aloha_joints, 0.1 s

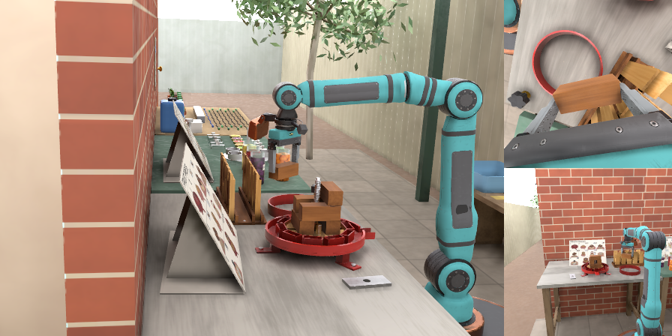R joints 8 -1 97 0 84 46, 643 -88 160, 0 0 -100, 82 58 -1, 103. Camera 1168 1721 594, -22 -95 -23, -98 22 4
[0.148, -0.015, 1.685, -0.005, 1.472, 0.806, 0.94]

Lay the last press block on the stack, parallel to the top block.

[0.020, -0.004, 1.644, 0.002, 1.497, 0.724, 0.85]
